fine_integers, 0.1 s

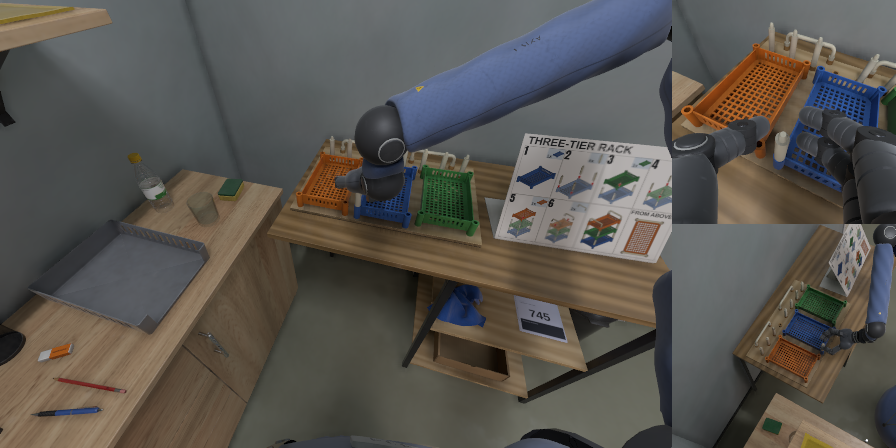R 750 -103 161, 80 4 -60, 7 -100 2, 29, tips 0 -27 176, 15 25 178, -15 25 178. Base. Camera 137 -9 628, 69 -3 -72, -5 -100 0
75019,-10262,16079,-27978,-1108,-14039,2925,0,-2675,17627,1517,2497,17754,-1517,2503,17756,0,0,0

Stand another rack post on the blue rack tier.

77463,-12319,17779,-28089,-664,-14155,2949,0,-2636,17620,1517,2478,17745,-1517,2517,17750,-1,1,0
